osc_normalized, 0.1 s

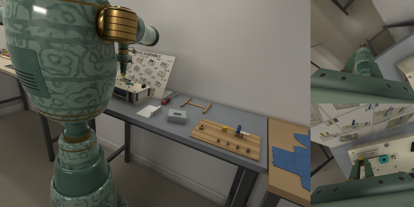R 457 91 1005, 0 0 -100, -7 -100 0, 13. L 254 387 1023, 0 0 -100, 61 -79 0, 38. Base. Camera -461 -666 1332, 80 43 -42, 50 -86 7

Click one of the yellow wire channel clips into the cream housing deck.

[-0.006, -0.002, -0.028, 0.000, 0.000, 0.000, 1.00, 0.000, 0.000, 0.000, 0.000, 0.000, 0.000, 0.31, 0.000, 0.000, 0.000]
